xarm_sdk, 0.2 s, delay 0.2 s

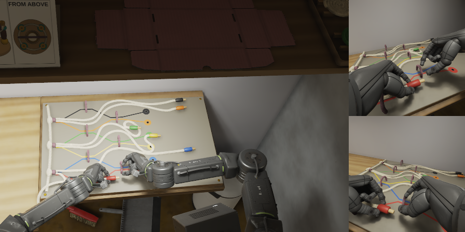R 504 75 54, 10 58 -81, 98 -17 0, 13, tips 12 22 105, 13 57 106, 6 36 62, -8 34 56, -18 33 50. L 489 137 35, -5 -57 -82, -100 9 0, 4, tips 12 -27 105, 13 -50 106, 6 -37 56, -8 -35 50, -18 -34 45. Base. Camera -134 275 1385, 50 -27 -82, -28 -95 14
right.set_servo_cartesian([503.6, 74.7, 53.6, 180.0, -35.8, 80.0])
right.set_gripper_position(133)
right.move_thumb(12.5, 21.6, 104.6)
right.move_index(12.8, 57.3, 105.6)
right.move_middle(5.5, 36.3, 61.7)
right.move_ring(-8.0, 33.5, 55.6)
right.move_little(-18.3, 33.2, 49.6)
left.set_servo_cartesian([489.3, 137.0, 34.8, -179.9, -34.8, -95.2])
left.set_gripper_position(46)
left.move_thumb(12.5, -26.5, 105.4)
left.move_index(13.4, -50.4, 106.1)
left.move_middle(5.6, -36.7, 56.1)
left.move_ring(-8.4, -34.6, 50.3)
left.move_little(-17.9, -33.7, 45.1)
base.move(0.0, 0.0, 0.0)

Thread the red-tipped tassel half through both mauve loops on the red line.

right.set_servo_cartesian([533.1, 60.2, 26.2, 180.3, -35.0, 80.2])
right.move_thumb(12.7, 21.0, 104.6)
right.move_index(13.0, 57.0, 105.5)
right.move_middle(5.5, 36.3, 62.7)
right.move_ring(-8.1, 33.6, 55.0)
right.move_little(-17.4, 32.8, 50.4)
left.set_servo_cartesian([536.4, 126.5, 24.7, -179.8, -27.8, -94.4])
left.set_gripper_position(0)
left.move_thumb(14.5, -36.5, 102.4)
left.move_index(14.9, -41.6, 103.9)
left.move_middle(5.6, -36.6, 56.4)
left.move_ring(-8.5, -34.8, 50.2)
left.move_little(-17.0, -34.0, 45.7)
